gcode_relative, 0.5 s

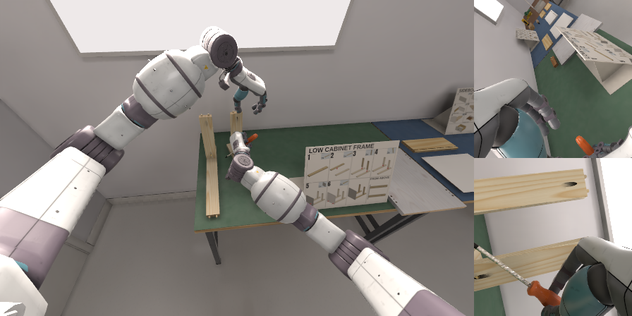R 782 -26 982, 72 -48 -50, 70 52 49, 7, tips 22 39 153, 24 77 155, 9 56 79. L 730 -17 1193, 29 13 -95, -25 97 5, 44, tips 21 -26 153, 34 -90 155, 9 -90 154. Base. Head 2 46. Camera 125 3 1538, 70 3 -72, 4 -100 0

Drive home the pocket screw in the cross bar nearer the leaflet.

T1 G91 G1 X-3.3 Y13.8 Z26.2 A-20.4 B-16.7 C8.4 S0.0
